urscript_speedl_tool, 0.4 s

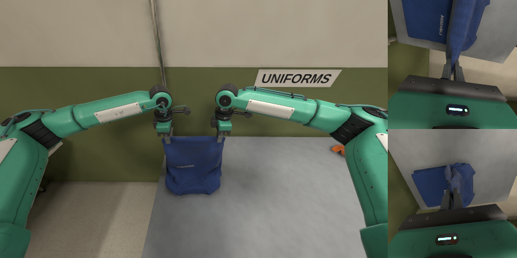R 114 411 418, -1 100 -1, 3 -1 -100, 7. L -116 413 413, 0 100 0, 3 0 -100, 7. Base. Head 0 40. Camera 1501, 0 65 76, 100 0 0

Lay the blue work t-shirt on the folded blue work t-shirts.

speedl(in_tool([0.002, -0.049, 0.057, 0.00, 0.00, 0.00]), a=5) # right
rq_move(244) # right
speedl(in_tool([0.002, -0.050, 0.057, 0.00, 0.00, 0.00]), a=5) # left
rq_move(245) # left
set_base([0.000, 0.000, 0.000])
set_head([0.00, 0.00])
